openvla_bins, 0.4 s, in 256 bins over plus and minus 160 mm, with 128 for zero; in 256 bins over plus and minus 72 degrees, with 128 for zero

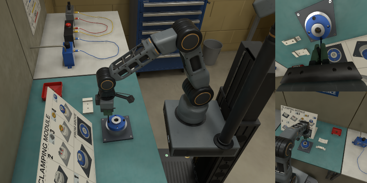R -131 89 1028, -4 73 68, 7 69 -72, 5. Base. Camera 903, 4 -73 -68

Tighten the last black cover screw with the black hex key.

128 128 128 124 194 190 0 128 128 128
